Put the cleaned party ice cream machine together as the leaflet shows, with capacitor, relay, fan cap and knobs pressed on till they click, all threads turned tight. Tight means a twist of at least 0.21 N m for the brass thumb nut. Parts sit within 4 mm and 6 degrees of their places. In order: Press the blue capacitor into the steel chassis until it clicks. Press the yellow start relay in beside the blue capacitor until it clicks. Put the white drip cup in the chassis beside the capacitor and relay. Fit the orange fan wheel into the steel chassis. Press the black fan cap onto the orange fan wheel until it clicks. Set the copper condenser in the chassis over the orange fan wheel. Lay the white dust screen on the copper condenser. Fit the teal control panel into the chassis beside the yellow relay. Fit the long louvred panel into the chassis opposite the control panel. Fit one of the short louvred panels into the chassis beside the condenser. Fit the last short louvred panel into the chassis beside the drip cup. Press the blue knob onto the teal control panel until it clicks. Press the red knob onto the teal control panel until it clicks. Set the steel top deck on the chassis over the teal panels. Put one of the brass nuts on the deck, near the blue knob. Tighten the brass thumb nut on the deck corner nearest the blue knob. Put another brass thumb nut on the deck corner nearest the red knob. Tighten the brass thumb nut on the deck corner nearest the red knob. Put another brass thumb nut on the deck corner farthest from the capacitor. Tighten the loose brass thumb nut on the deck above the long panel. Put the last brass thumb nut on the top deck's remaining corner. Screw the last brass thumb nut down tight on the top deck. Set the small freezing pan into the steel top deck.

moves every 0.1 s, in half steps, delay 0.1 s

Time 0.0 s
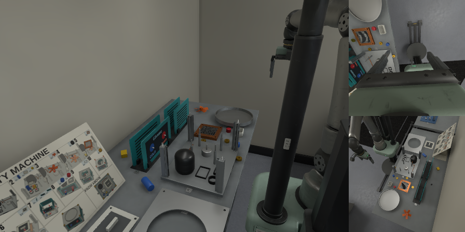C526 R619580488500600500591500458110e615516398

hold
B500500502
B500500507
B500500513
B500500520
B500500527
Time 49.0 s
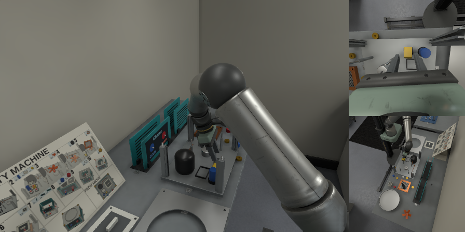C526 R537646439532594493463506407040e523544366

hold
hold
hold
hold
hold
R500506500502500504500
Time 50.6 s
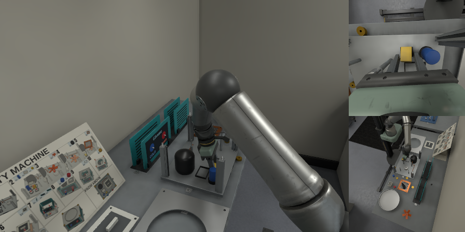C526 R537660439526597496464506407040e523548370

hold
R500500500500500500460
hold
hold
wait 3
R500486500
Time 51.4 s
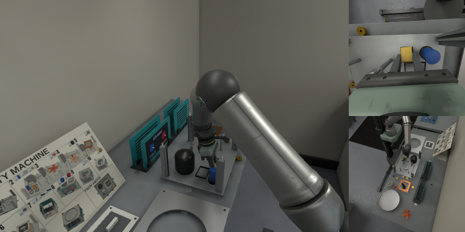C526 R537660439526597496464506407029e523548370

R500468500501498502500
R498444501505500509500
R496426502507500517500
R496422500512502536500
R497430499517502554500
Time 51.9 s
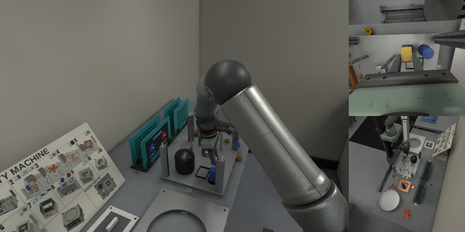C526 R536647439515599500464505407029e534535364

R509450495521502561500
R517472493522502563500
R517500493523502560500
R513524495522502559500
R506544499522502554500
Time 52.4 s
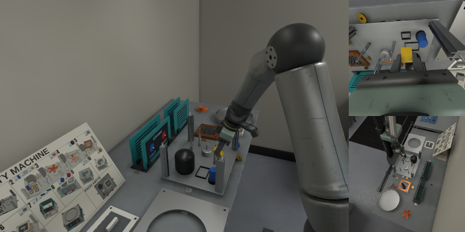C526 R539639438460590519460501408029e562525362

R502554504522504550500
R500552504517504536500
R499546503509502522500
R498534501
R500522500502500504500
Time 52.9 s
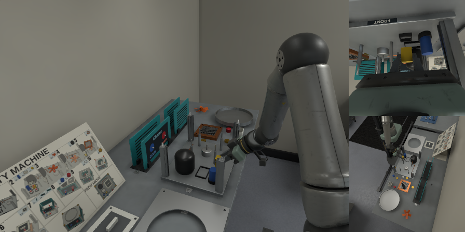C526 R539651438434568531458500409029e569532376

R499512498
hold
R500500500
hold
hold
hold
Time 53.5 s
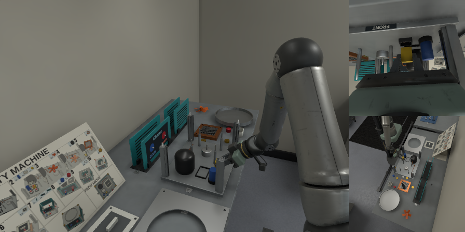C526 R539654438433567531458500409029e569534379

hold
R500510500501500502500
R500520500
R501520502501500502500e493516517
R500514500e493512513
R499508498
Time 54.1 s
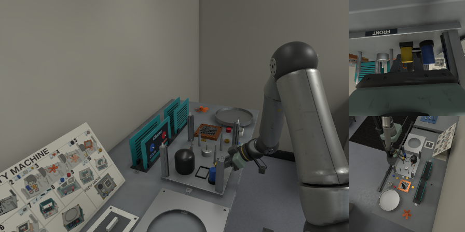C526 R539657438432566532458500409029e569537382

hold
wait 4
R499502498
R499498498
hold
hold
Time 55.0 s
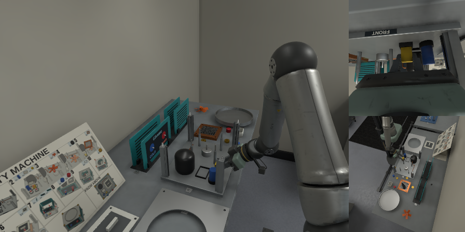C526 R539657438432566532458500409029e568537382

R500500500
R500504500
R500506500
R500504500
hold
R500502500
hold
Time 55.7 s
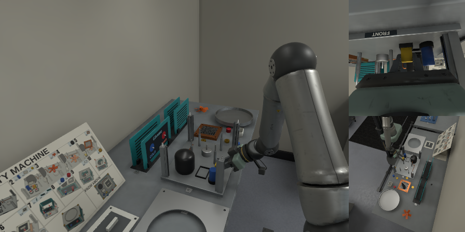C526 R539658438432566532458500409029e568537383

hold
R500508500
R500514500
R500518500
R500520500
hold
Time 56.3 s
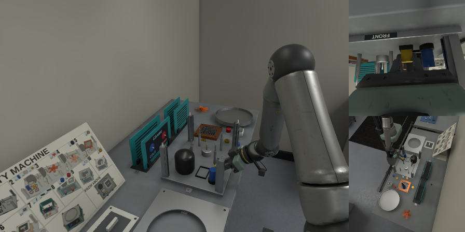C526 R539660438431565532458500409029e569539385

R499514498
hold
hold
R500502500
R500496500
R500494500
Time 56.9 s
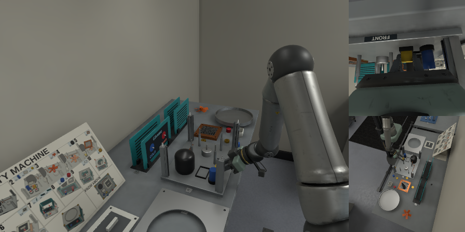C526 R539660438432566532458500409029e568539385

hold
hold
R500496500501500502510
R500498500501500502509
R502494499
R501488497
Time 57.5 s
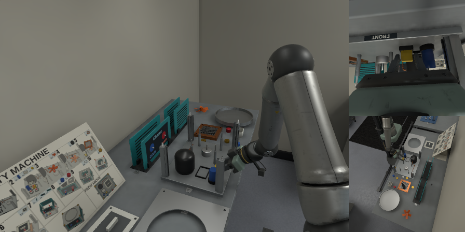C526 R539660438432566532458500409038e568538384

R499476498
R500468500
R500472500
R500480500
R500490500
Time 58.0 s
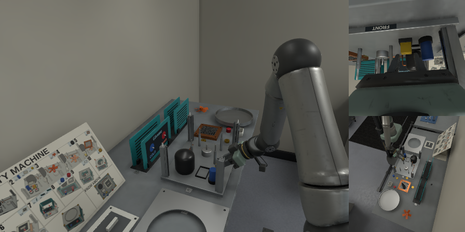C526 R539653438432566532458500409038e569534378

hold
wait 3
R501500502
hold
hold
hold
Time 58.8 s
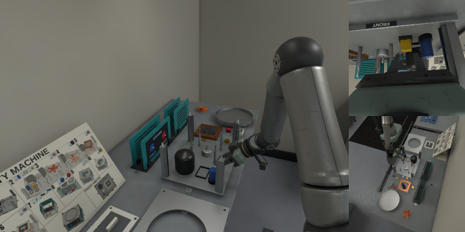C526 R539652438432566532458500409038e569534378

R500484500499494498479
R499462498498486496500
R497430495497472490500
R498404492496456484500
R501392488496442480500
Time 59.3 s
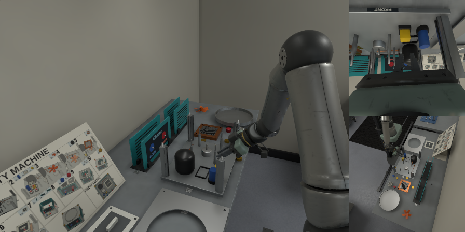C526 R539640437431570520473501404017e569530372

R505394488496436475500
R508402489499436476500
R506416490502442478500
R504452495501458484500
R501482497500474491500
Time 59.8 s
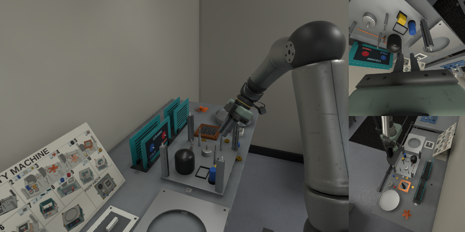C526 R540614435449584484531500405017e567525363

R499498498501488497500
hold
R500500500500498500500
hold
hold
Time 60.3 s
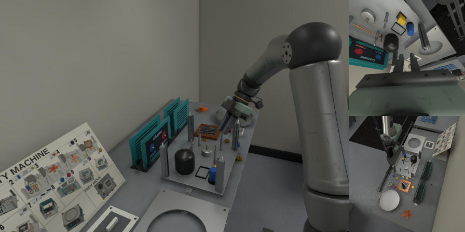C526 R541613435451585481536500407017e566525364

B500499500
B500495500
B500488500
B500480500
B500472500
B501465499
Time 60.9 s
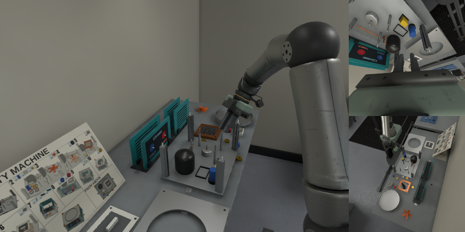C526 R543613439451585481536500407017e569525368

B501458499
B500451500
B501446500
B501441499
B501437499
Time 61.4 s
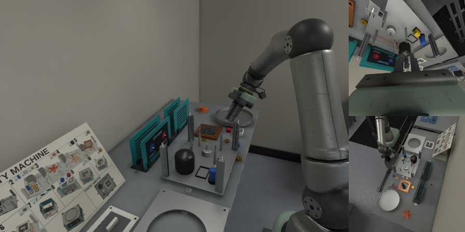C526 R554613464451585481536500407017e582525397

B501435499
B501433499
B502431499
R498502501 B501431500
B501432500
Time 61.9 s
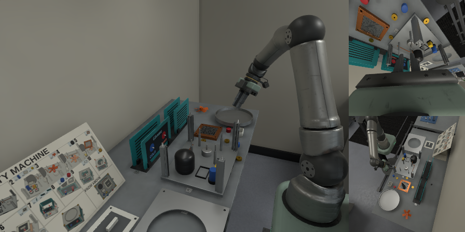C526 R569613495451585481536500407017e594525424

B502434499
B501437499
B501440499
B501445499
B501450500
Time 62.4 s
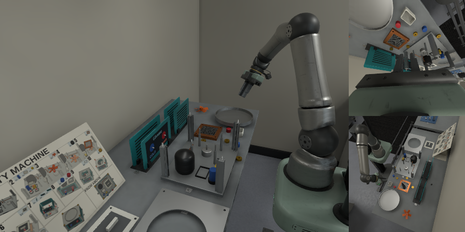C526 R586614531451585481535500406017e612525463

B501457500
B501464500
B501471499
B500478499
B500486500
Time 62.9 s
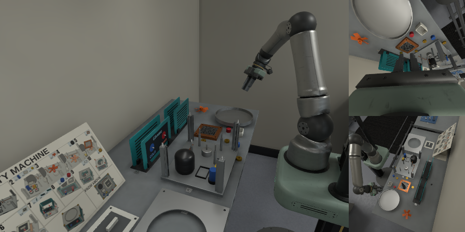C526 R594614549451585481535500406017e619525478

hold
hold
hold
hold
hold
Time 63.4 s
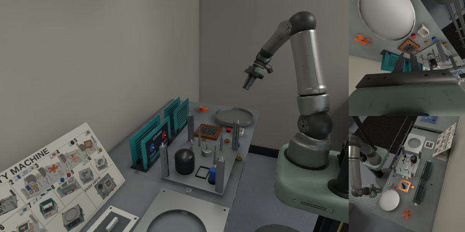C526 R596614552451585481535500406017e621525481

hold
R498510492502496499500
R496522480501490497500
R490538460503478492500
R487556446505466488500
R483568434510454485500
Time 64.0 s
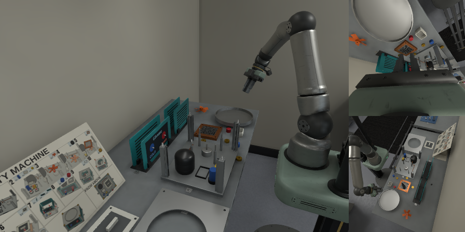C526 R594620545457587477547500412017e619525480

R485574429513444482500
R484576427514440484500
R484576431515442485500
R484572436514450488500
R486564444511460492500
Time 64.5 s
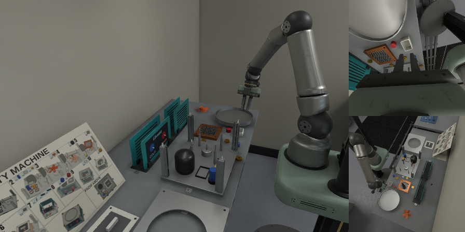C526 R590641526484595473585500448017e613524476

R493550465509476495500
R497538486504490498500
R497526495
R499516498
R500506500
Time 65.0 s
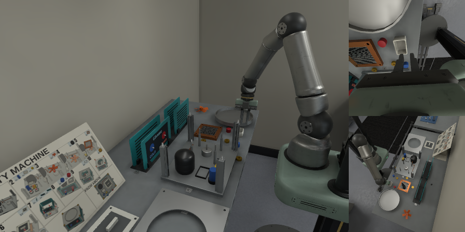C526 R588653519490597476592500462017e610526479

R501502502
hold
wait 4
R499500498
hold
hold
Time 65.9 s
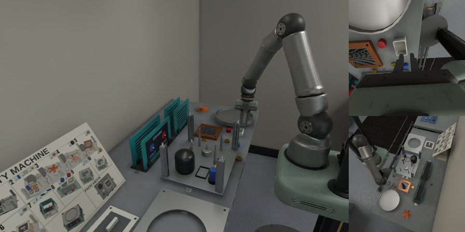C526 R589653519490597476592500461017e610526479

hold
R500506500
R500514500
R500528500503500501500
R500540500
R500542500500500500500
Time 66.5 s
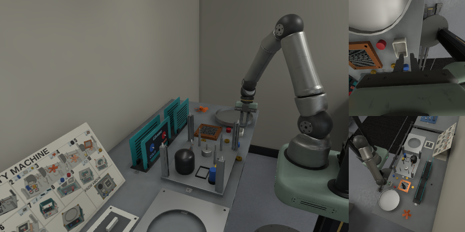C526 R588658519490597477592500461017e608528483

R500538500
R500526500
R500516500
hold
R500502500
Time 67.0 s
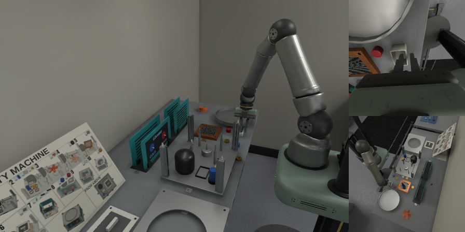C526 R588665519490597476592500461017e607531487

hold
hold
R500500500500500500483
hold
hold
hold
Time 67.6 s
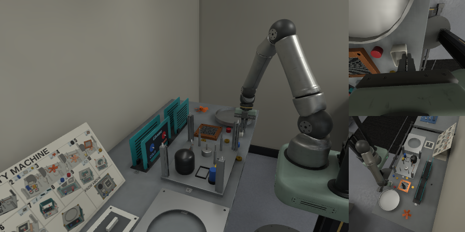C526 R588666519490597476592500461002e607532487

R500492500
R500478500
R499454498
R496424497
R493400490
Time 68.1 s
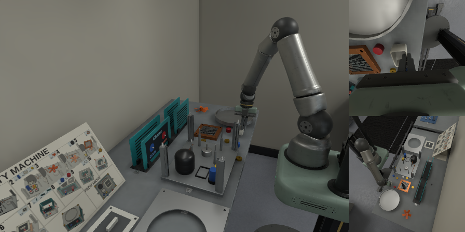C526 R588658519490597477592500461002e609527480

R485386481
R474388464
R461396448
R448412432
R437428420498502501500
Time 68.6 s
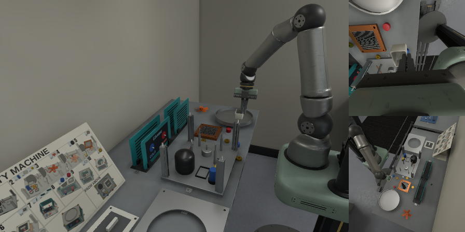C526 R581628509490597477592500461002e620517455

R430448410
R427466405
R426478403
R425488401500502500500
R424498400
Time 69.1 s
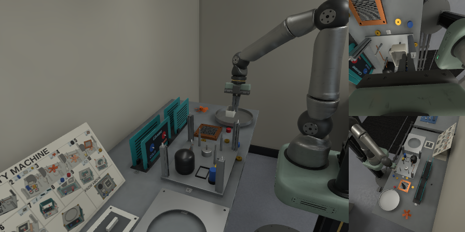C526 R562617483490597477592500460002e626515443

R422504399
R423512401498500501500
R425522401
R426536403498502501500
R429552409
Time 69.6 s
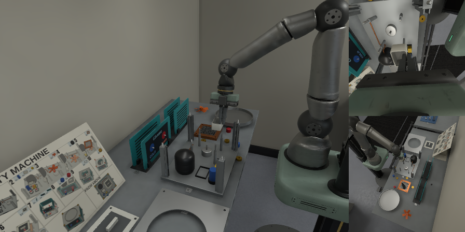C526 R542620455490597477591500459002e618516444

R437570420
R449588437
R463600456499502503500
R479602477
R493588490e433530531
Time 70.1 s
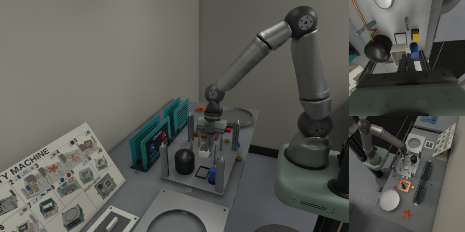C526 R528643437490597477591500458002e596522450

R496566497
R501542502
R501526502
R501514502
hold
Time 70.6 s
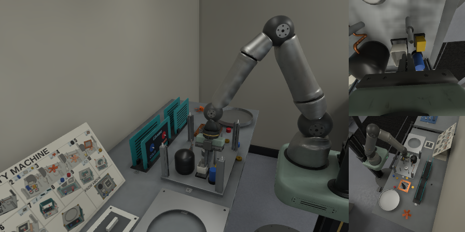C526 R528656436489597477591500458002e588526454

hold
hold
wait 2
R497506499
R497512499
R500514500
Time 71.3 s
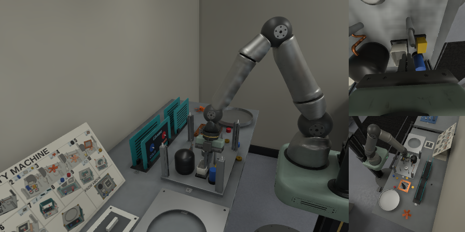C526 R527658436489597477591500458002e586527455

R501514502
hold
R500502500
hold
hold
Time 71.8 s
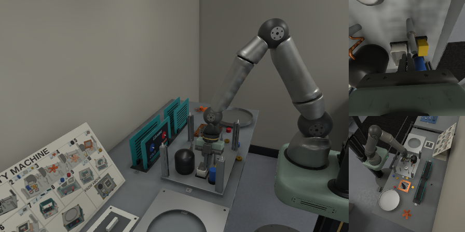C526 R527660436489597477591500458002e584528455

R500502500
R500506500
R500506500
R500506500
hold
hold
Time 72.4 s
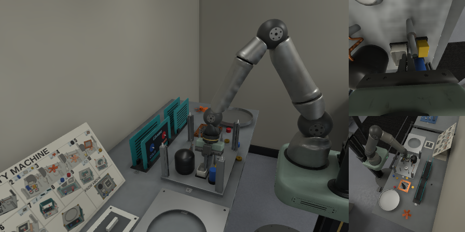C526 R527661436489597477591500458002e584529456

R500502500499500498510
R500502500499500498509
R500500500500500500500
R500488500
R500478500
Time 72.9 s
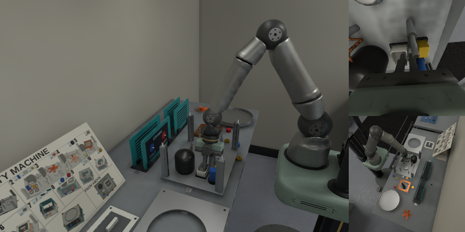C526 R527661436490597476591499458011e583529456

R500472500
R500474500
R500486500
hold
R500500500
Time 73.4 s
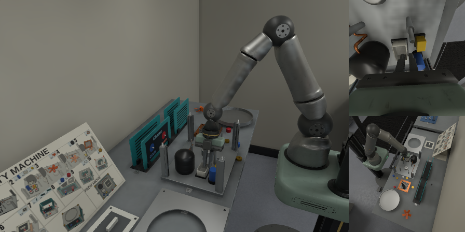C526 R527655436489597476591500458011e588526454

hold
hold
R501496502
R501490502
R501488502
R499490503
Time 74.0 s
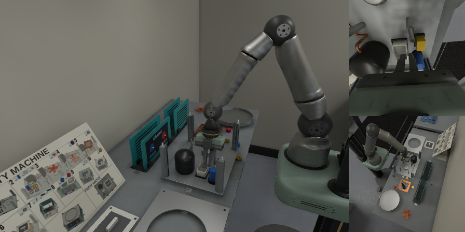C526 R528654437490597476591500458011e589525453

R499494503
hold
hold
R501486502500500500531
R501466506500502500500
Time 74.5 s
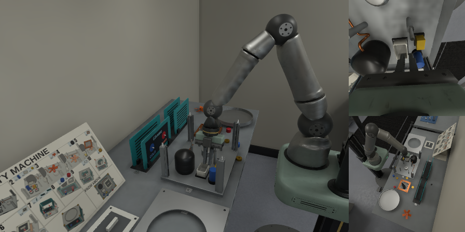C526 R528653437490597476591500458014e591525453

R502440526500506500500
R503424548498512501500
R507426578498520501500
R509440604498528501500
R509458620496534502500
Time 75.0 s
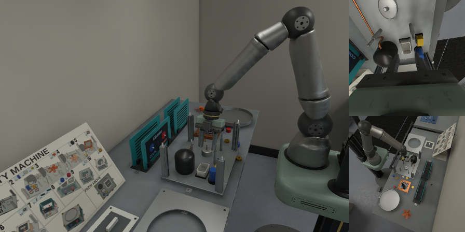C526 R529635451486596477585500447042e605519451

R510472626496534502500
R509484629498534501500
R512492629499534503500
R510496630499534503500
R510498630499534503500
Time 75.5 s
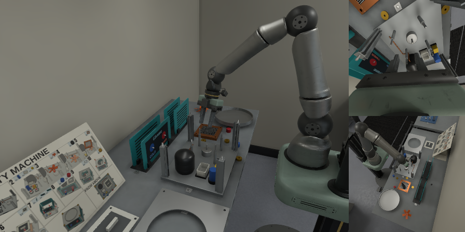C526 R531629483477595480565500424042e607520457

R510502630499536503500
R513502631499536503500e490520553
R512500629499536503500
R510500630500536504500
R510500630500536504500
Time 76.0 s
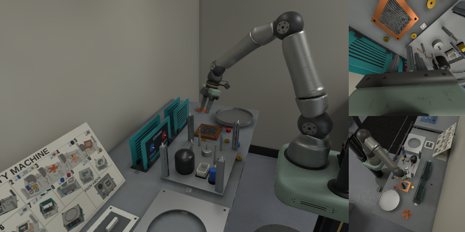C526 R533629523469594488533499406042e602526473

R511500632500536504500
R513500631500536504500
R511500632502536504500
R511502632502534504500
R512504629502534504500
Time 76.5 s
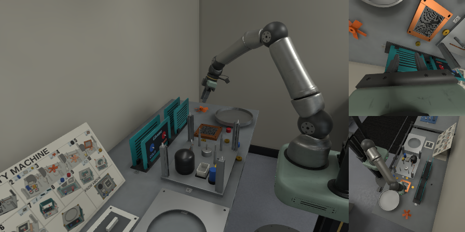C526 R536629556464593499502499400042e597534486

R513510631502534504500
R510518630502534504500
R511532628502534504500
R511546619503530505500
R509566595504524503500
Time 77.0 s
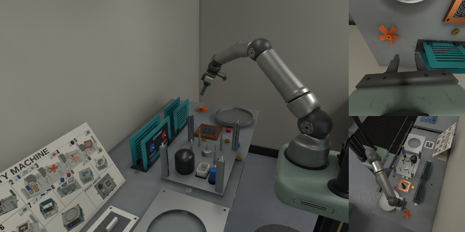C526 R539635596463592512468499405042e591558509

R505580565504516503500
R500572534503508501500
R498554510
R497534499501500502500
R499520498
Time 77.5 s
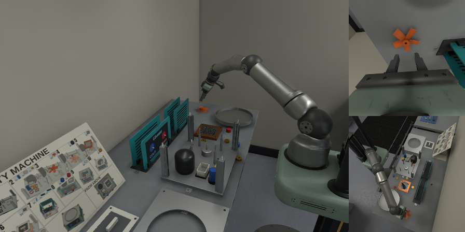C526 R540651608464592517458500409042e590571516

R500510500
hold
hold
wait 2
R500506500
R499516503
